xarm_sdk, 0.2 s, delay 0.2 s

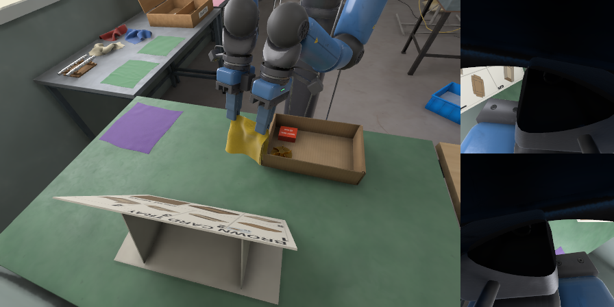R 506 48 201, 29 3 -96, 96 -1 29, 3. L 507 142 200, 29 -3 -96, -96 0 -29, 4. Base. Camera 847 350 578, -46 -45 -76, -62 78 -9
right.set_servo_cartesian([506.3, 48.2, 200.8, 163.0, -2.0, 90.3])
right.set_gripper_position(29)
left.set_servo_cartesian([506.6, 142.0, 200.2, -163.2, -1.7, -90.8])
left.set_gripper_position(35)
base.move(0.0, 0.0, 0.0)

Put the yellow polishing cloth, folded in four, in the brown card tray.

right.set_servo_cartesian([506.1, 45.5, 200.7, 163.0, -1.8, 90.2])
right.set_gripper_position(0)
left.set_servo_cartesian([506.4, 142.2, 201.1, -163.1, -1.5, -90.6])
left.set_gripper_position(11)
base.move(-51.4, 15.5, 12.5)
